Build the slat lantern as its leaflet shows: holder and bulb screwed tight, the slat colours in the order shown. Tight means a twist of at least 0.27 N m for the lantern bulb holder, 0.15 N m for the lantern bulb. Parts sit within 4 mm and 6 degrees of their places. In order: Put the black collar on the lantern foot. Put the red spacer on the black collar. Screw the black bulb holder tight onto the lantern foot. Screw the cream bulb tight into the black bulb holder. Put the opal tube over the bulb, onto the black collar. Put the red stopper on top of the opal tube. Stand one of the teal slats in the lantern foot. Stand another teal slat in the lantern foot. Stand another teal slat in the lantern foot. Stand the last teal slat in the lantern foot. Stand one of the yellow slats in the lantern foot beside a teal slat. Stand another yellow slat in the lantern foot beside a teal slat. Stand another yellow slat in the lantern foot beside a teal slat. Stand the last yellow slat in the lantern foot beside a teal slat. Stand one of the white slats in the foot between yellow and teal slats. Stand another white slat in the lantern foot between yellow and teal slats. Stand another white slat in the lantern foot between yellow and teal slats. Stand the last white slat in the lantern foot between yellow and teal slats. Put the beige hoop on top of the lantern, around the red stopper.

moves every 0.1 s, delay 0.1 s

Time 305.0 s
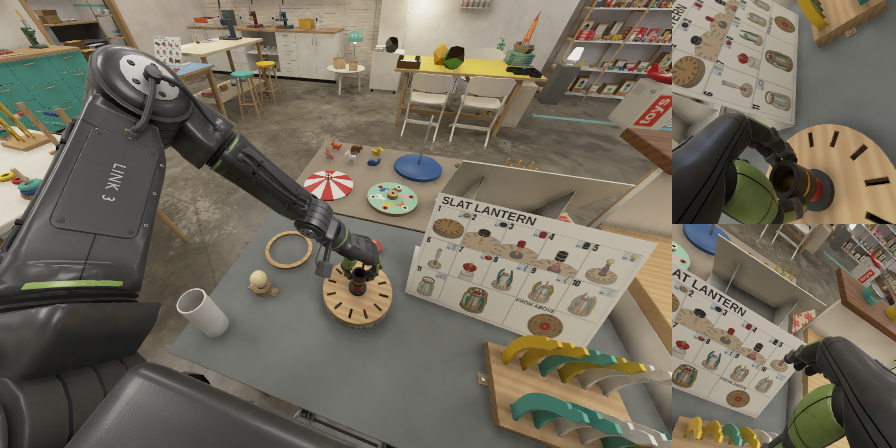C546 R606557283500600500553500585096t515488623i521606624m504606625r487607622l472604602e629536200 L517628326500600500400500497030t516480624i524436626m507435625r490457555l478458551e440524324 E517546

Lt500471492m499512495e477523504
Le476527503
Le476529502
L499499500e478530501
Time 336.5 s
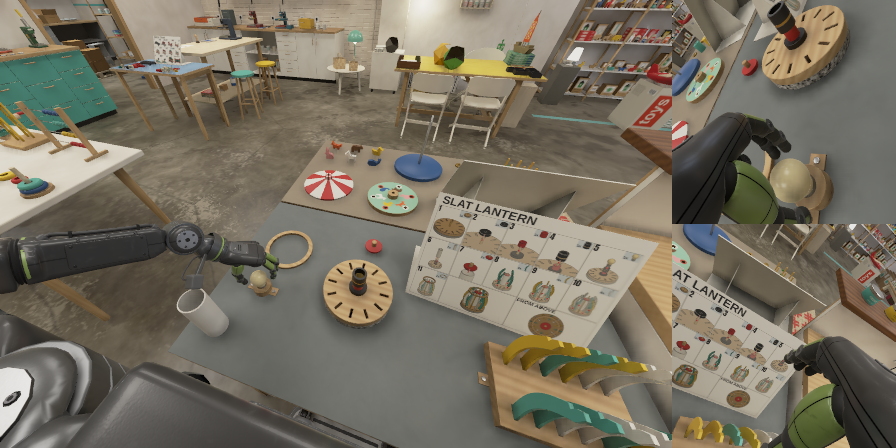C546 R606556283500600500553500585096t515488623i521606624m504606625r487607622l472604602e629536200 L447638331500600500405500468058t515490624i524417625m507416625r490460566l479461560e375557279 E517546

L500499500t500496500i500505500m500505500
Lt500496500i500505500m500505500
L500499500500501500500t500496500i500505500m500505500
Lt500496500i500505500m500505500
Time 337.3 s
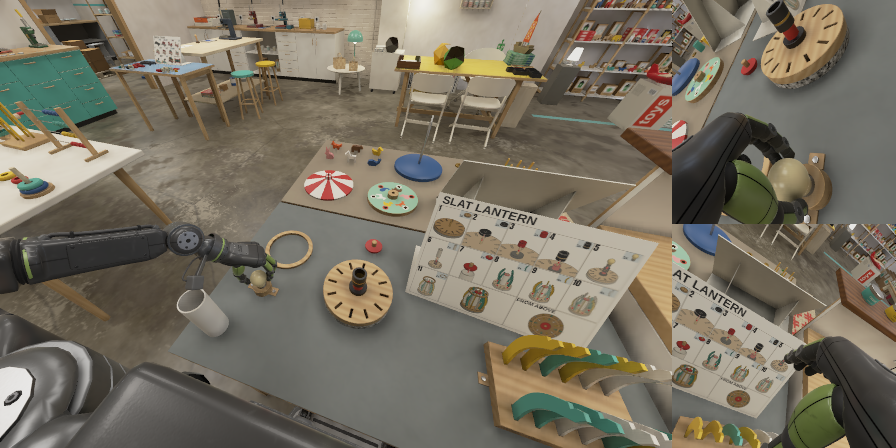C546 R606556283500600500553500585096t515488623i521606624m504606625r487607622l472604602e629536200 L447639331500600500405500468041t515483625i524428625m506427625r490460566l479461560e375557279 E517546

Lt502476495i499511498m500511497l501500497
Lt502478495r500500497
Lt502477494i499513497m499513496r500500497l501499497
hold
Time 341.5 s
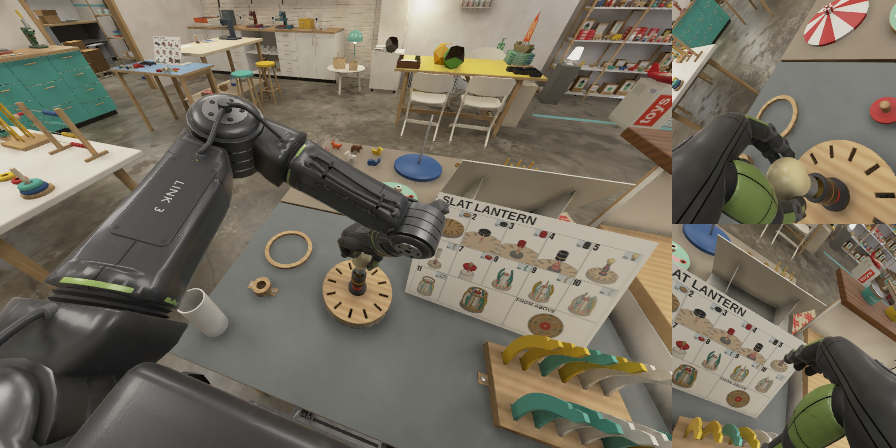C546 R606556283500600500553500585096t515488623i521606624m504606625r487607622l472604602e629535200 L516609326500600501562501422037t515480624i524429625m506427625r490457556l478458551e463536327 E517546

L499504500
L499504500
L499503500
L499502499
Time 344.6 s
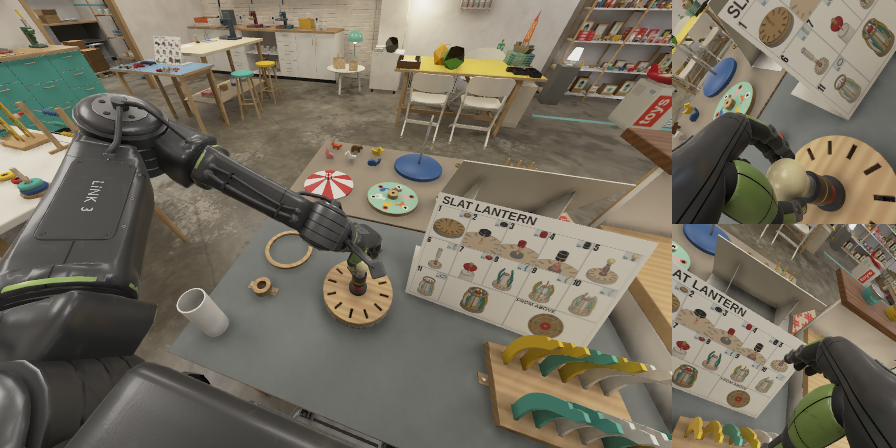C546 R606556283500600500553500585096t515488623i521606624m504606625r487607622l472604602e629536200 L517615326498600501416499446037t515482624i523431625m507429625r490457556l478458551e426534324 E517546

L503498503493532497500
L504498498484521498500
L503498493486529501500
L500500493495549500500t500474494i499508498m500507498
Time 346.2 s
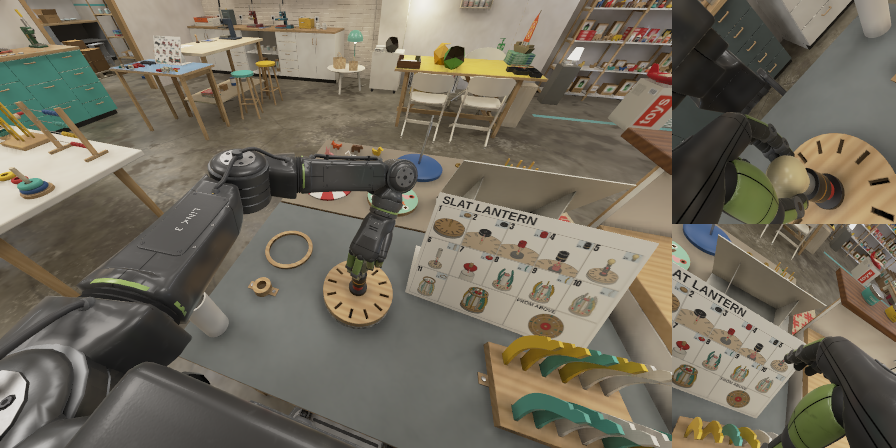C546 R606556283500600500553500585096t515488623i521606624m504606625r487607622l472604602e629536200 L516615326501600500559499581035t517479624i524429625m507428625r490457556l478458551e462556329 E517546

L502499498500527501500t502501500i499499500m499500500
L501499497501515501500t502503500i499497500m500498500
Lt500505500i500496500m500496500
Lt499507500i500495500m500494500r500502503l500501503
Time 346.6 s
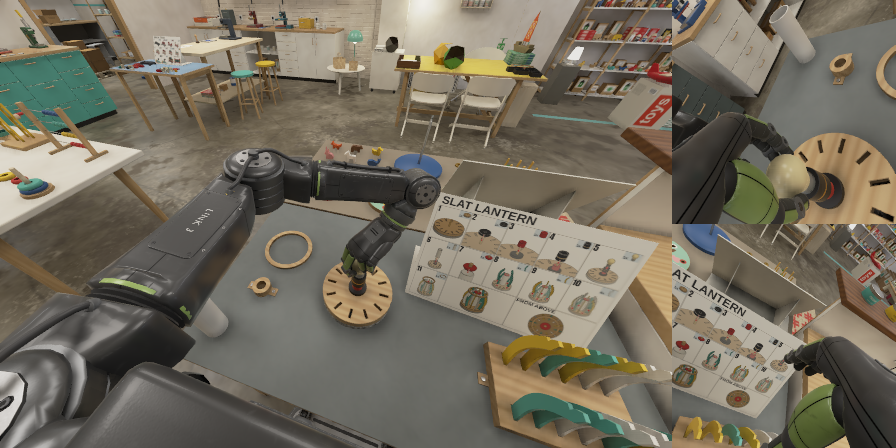C546 R606556283500600500553500585096t515488623i521606624m504606625r487607622l472604602e629536200 L516616326500600500587500550039t519480624i523426625m506426625r490457556l478458551e467556328 E517546

Lt498505500i500495500r500501503
Lt497502500i500497500r500502506l501502506
Li500499500r500500504l500501504e503495500
L497499500500491500500r500501503l500500503e498492501
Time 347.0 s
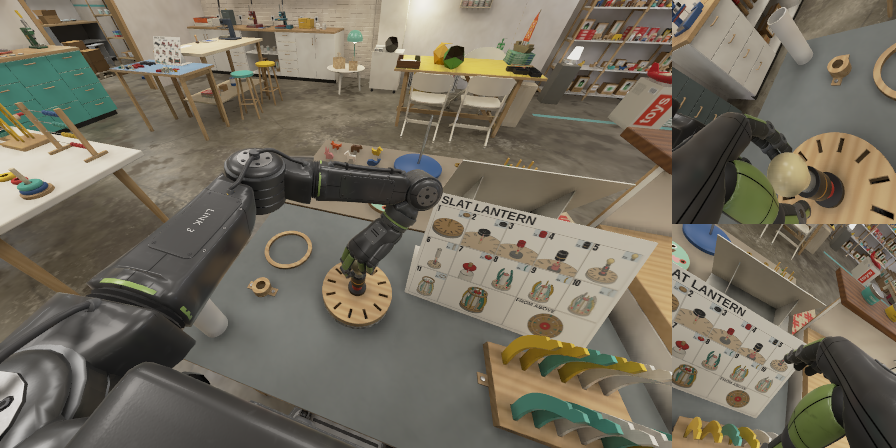C546 R606556283500600500553500585096t515488623i521606624m504606625r487607622l472604602e629535200 L516615325500600500587500549050t517486624i523420625m507421625r490458560l478460554e467556328 E517546

Re500500500 L496499501500479499500r500500502l500500502e493492502
L496499501500465499500r500500502e486499503
L497499500500453499500r500500502e476505505
L499499500499447499500r500500502l501500501
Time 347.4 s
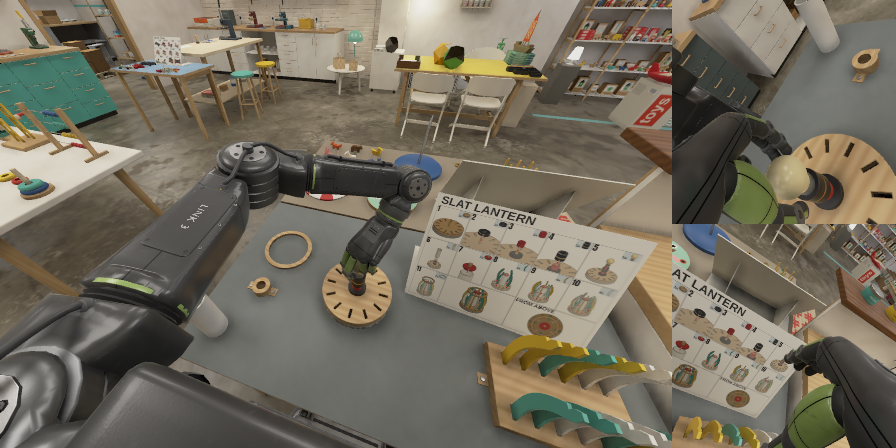C546 R606557283500600500553500585096t515488623i521606624m504606625r487607622l472604602e628536200 L515616326500600501569500572050t515486624i523420625m506420625r490459563l478460558e463553329 E517546

L499499499499446499500
L499499499500446499500r500501501
L500498499500446499500r500501501l500501501e455504499
L500499499500446499500
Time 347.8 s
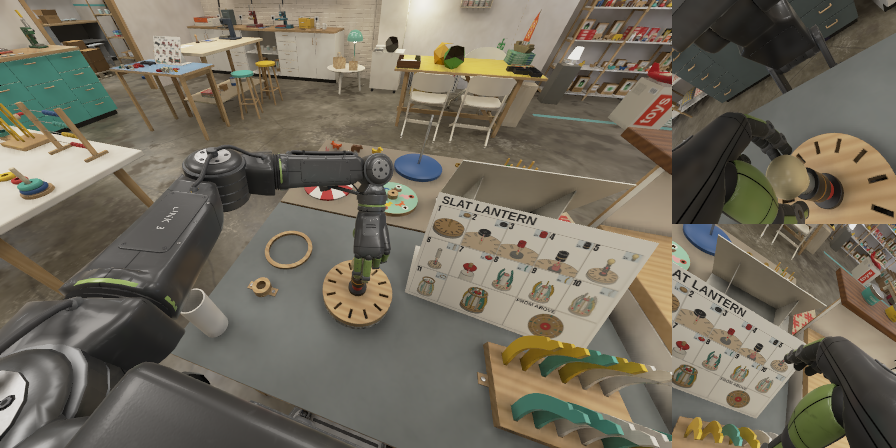C546 R606556283500600500553500585096t515488623i521606624m504606625r487607622l472604602e629535200 L515615326499600501496499600050t515486624i523420625m506420625r490459565l479460559e448556330 E517546

L499499500500446499500e453495493
L498499500500447498500
L499498500500448498500e461484489
L499498499500454498500
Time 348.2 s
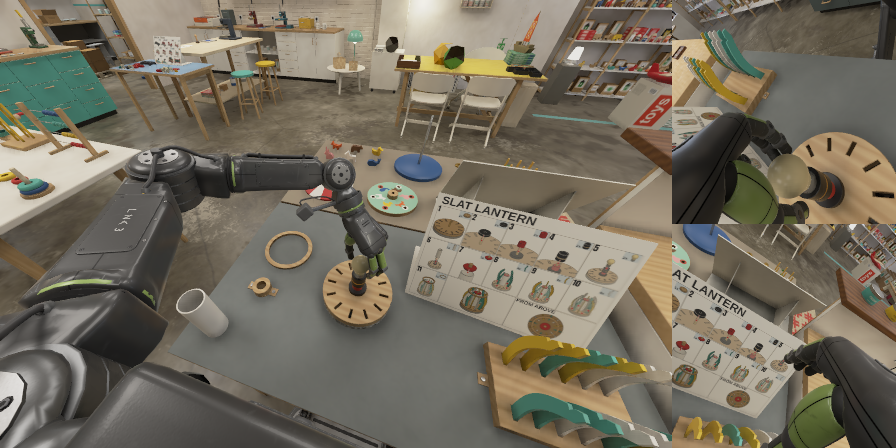C546 R606557283500600500553500585096t515488623i521606624m504606625r487607622l472604602e629536200 L516616326499600500419499559050t515486624i523420625m506420625r490460566l479461560e425553326 E517546

L499498499500463499500
L499498499500468499500
L499499499500469499500
L499499498500470499500e499480497
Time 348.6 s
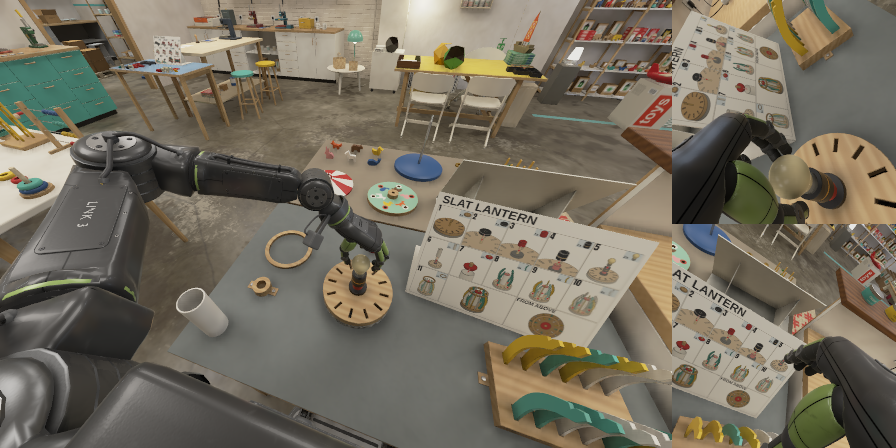C546 R606556283500600500553500585096t515488623i521606624m504606625r487607622l472604602e629535200 L516615326499600500401499512050t515486624i523420625m506420625r490460566l478461560e420546324 E517546

L499499498500471500500
L499499498500471500500
L499499499500467500500
L499499500500461500500
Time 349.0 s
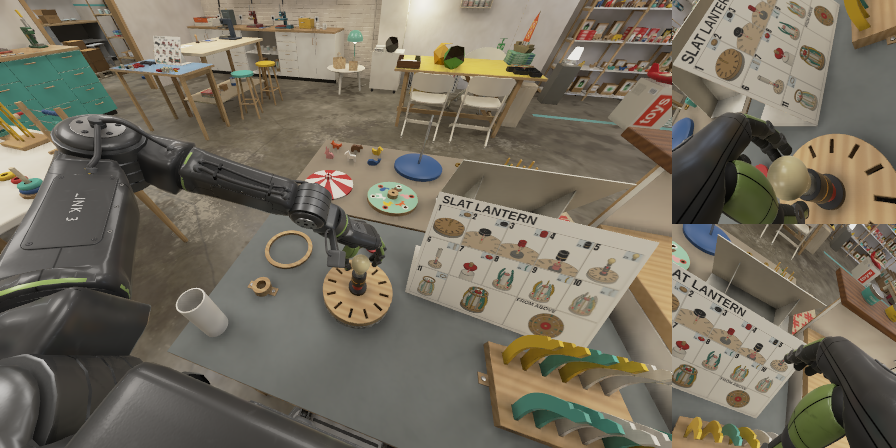C546 R606556283500600500553500585096t515488623i521606624m504606625r487607622l472604602e629535200 L516615326499600500405499468050t515486624i523420625m506420625r490460566l478461560e420542323 E517546

L499499500500456500500e523510510
L499499500500451500500
L500499500501447500500e547506513
L499500499501446500500
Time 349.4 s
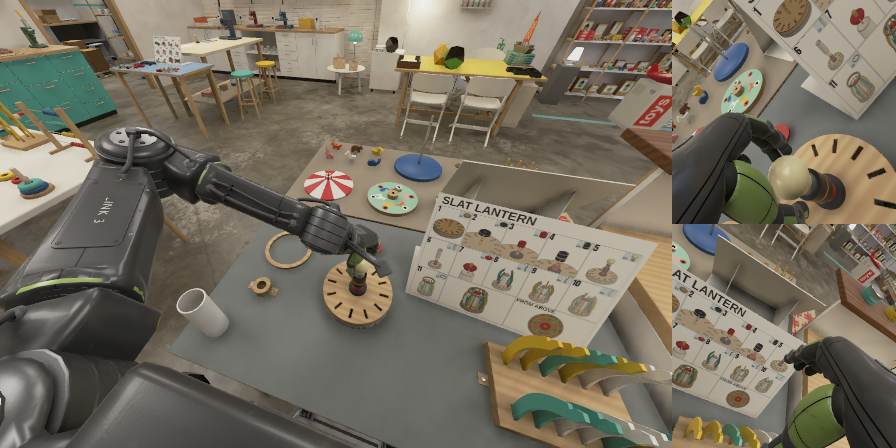C546 R606557283500600500553500585096t515488623i521606624m504606625r487607622l472604602e629536200 L516615326500600499443499418050t515486624i523420625m506420625r490460566l479461560e429547327 E517546

L499499499500446500500e553506506
L498500499499445501500e555494501
L498499499500448501500t500495500i500505500m500505500e552479496
L498498499501458501500
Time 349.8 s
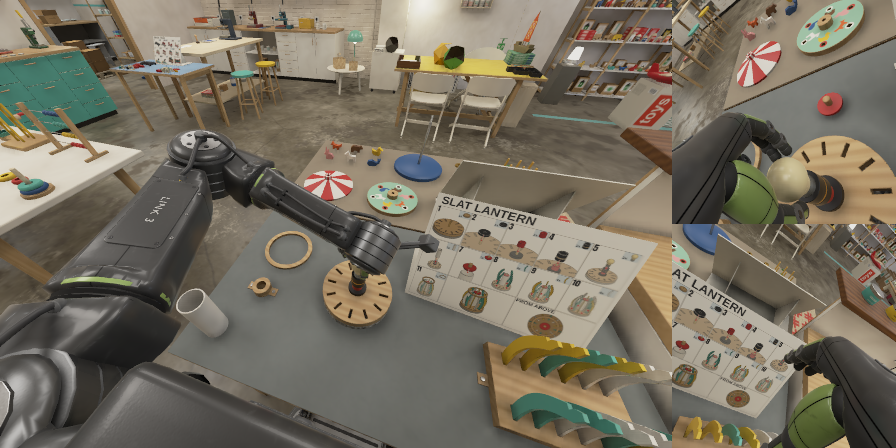C546 R606557283500600500553500585096t515488623i521606624m504606625r487607622l472604602e629536200 L516615326501600499520499402050t515486624i523420625m506420625r490460566l479461560e451548330 E517546

L498498499500470501500t500495500i500505500m500505500e524493496
L498499499499484501500t500501500i500505500m500505500
Li500505500m500505500
L498499499500499500500i500505500m500505500
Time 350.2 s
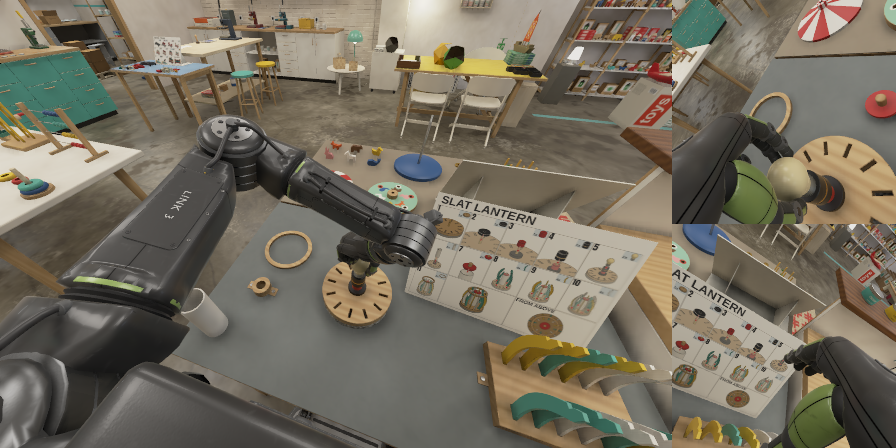C546 R606556283500600500553500585096t515488623i521606624m504606625r487607622l472604602e628535200 L515615326500600500562500421042t515483625i523426625m506426625r490460566l479461560e462543328 E517546

L499499499t501498500i501500500m500501500
Lt501488498i500503499m500503499r500500499l500499499
Lt502479496i499507498m500507497r500500497l501500497
Lt502476494i498511497m499510496l501499497
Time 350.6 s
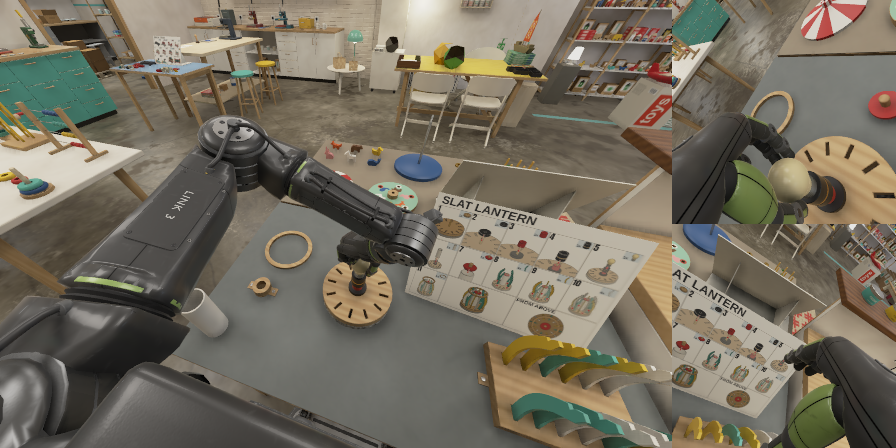C546 R606556283500600500553500585096t515488623i521606624m504606625r487607622l472604602e629535200 L515615326500600500563500422040t515483624i524428625m506428625r490460566l478461559e462544328 E517546

Lt502478495r500500497
L498498500t502477495i499513497m499512496r500500497l501499497
Lr500500497
Lm500511497r500500497l500500498
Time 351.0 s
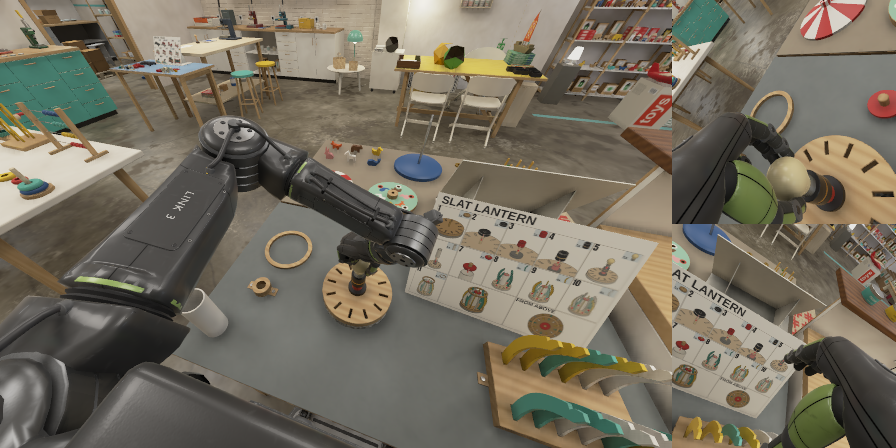C546 R606556283500600500553500585096t515488623i521606624m504606625r487607622l472604602e629535200 L515615326500600500562500422037t515481624i523429625m506429625r490460562l479460556e462544328 E517546

Li498511498r500500497l500500498
hold
Lr500499498l500499498
L498498500500507500500
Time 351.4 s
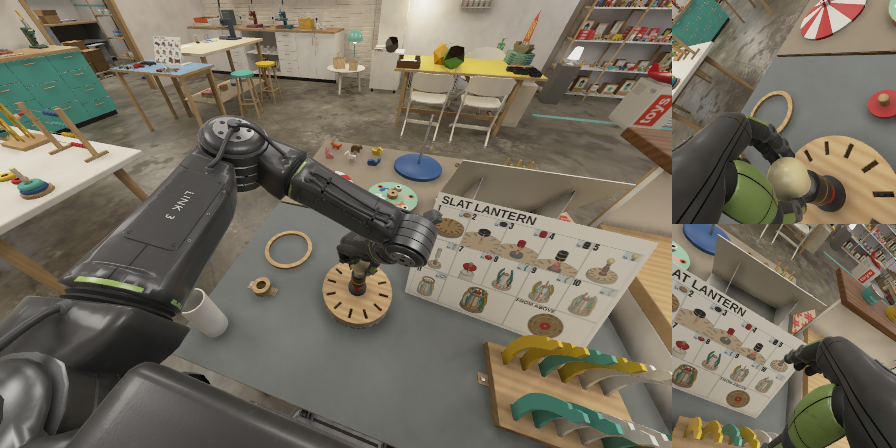C546 R606556283500600500553500585096t515488623i521606624m504606625r487607622l472604602e629535200 L515615326500600500563500422036t515481624i524430625m506430625r490460559l479460553e462544328 E517546

L499498500500519500500
L499498500500533500500r499499499l500499499e481489501
L499499500500545500500
L499499500500552500500e458487500
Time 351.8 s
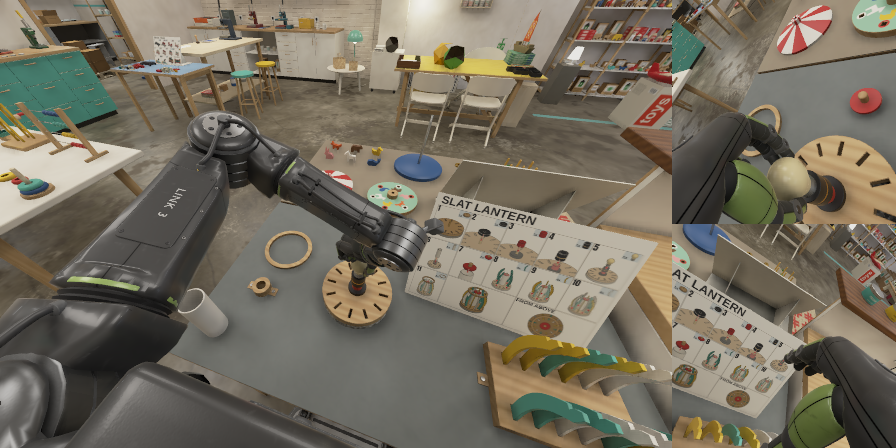C546 R606556283500600500553500585096t515488623i521606624m504606625r487607622l472604602e628535200 L515615326500600500539500408036t515481624i523430625m506430625r490459558l479459552e458541328 E517546

L499499500499555500500t500476494r500499499
L499499500499555500500e447492494
L499498499500555499500
L499498499500552499500e456493489
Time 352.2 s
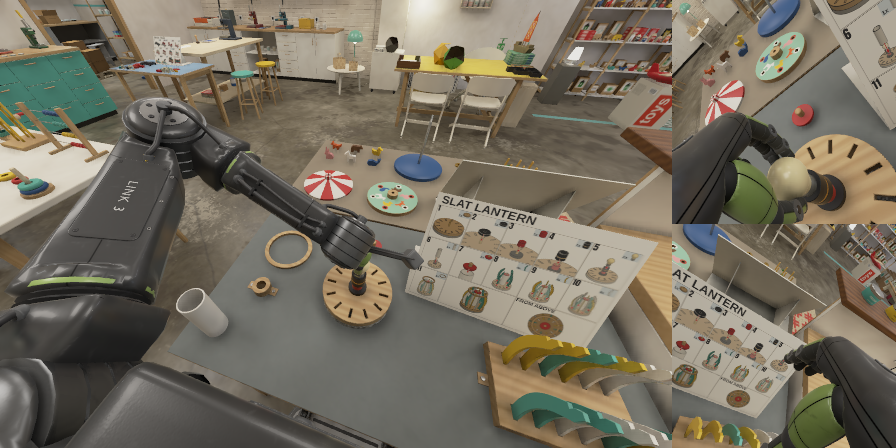C546 R606556283500600500553500585096t515488623i521606624m504606625r487607622l472604602e629535200 L516615326499600500461499408036t516481624i523430625m506430625r490458556l478458551e438537327 E517546

L498498499500548499500
L498498499500543499500e484482490
L499498500500533499500
L499497500499523499500t499478495i499513497r500499499e510474494
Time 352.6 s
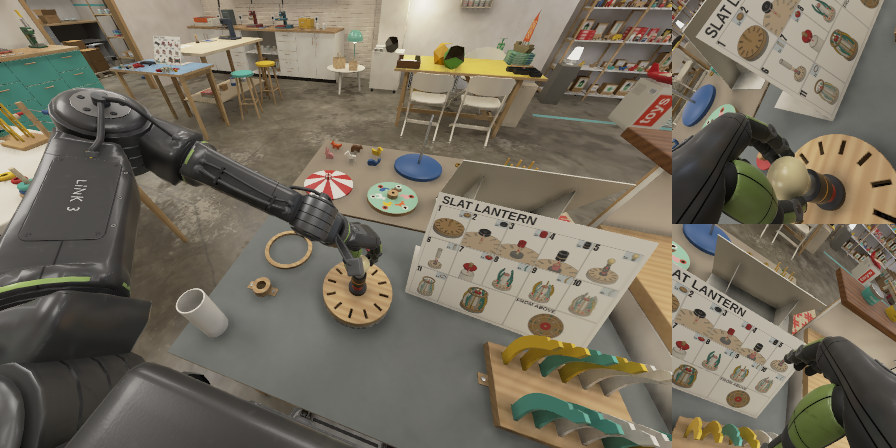C546 R606556283500600500553500585096t515488623i521606624m504606625r487607622l472604602e629536200 L516615326499600501410500457036t516480624i523429626m506430625r490458556l478458551e425532323 E517546

L499497500499518500500
L499497501500517500500e511483496
L499497502501517500500e497506501
L500497501501519500500
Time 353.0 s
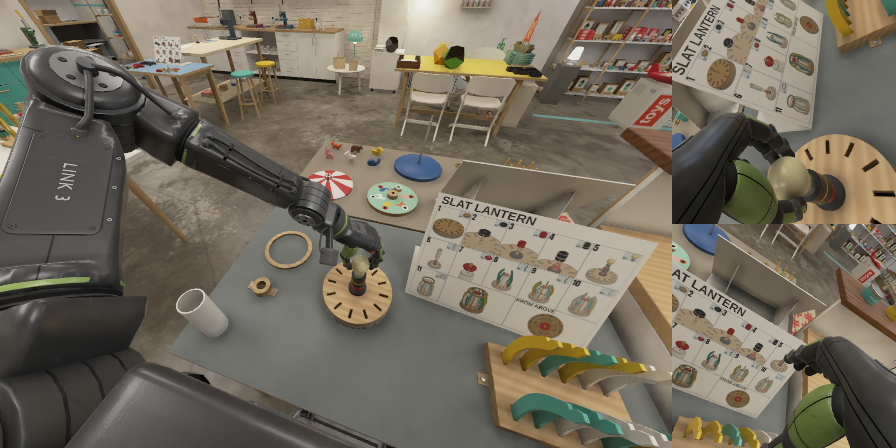C546 R606557283500600500553500585096t515488623i521606624m504606625r487607622l472604602e628536200 L515616326499600500400499490036t515481624i524429626m506430625r490457556l478458551e428525321 E517546

L499498501500525500500
L499498502499529500500
L499498501499531500500
L499498501500538500500
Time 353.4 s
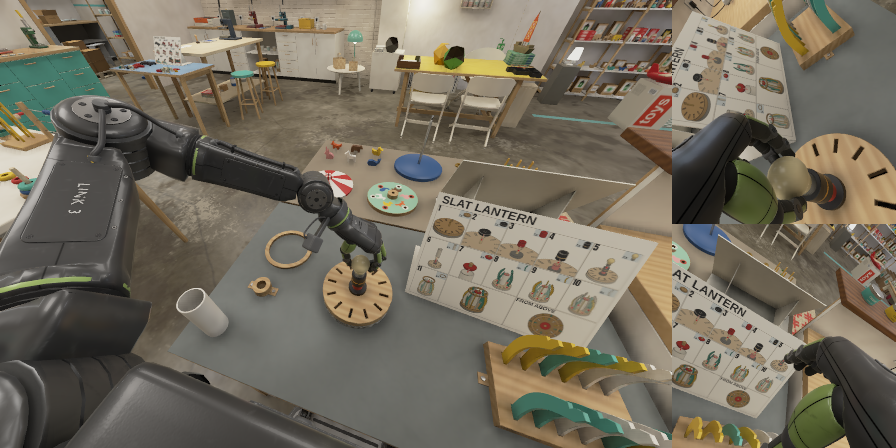C546 R606556283500600500553500585096t515488623i521606624m504606625r487607622l472604602e629535200 L516616326500600500403500523036t516480624i524429626m506430625r490457556l478458551e424538324 E517546

L499498501500548501500e527525511
L499498500500554501500
L499498500500555500500e544510509
L498498500500555501500
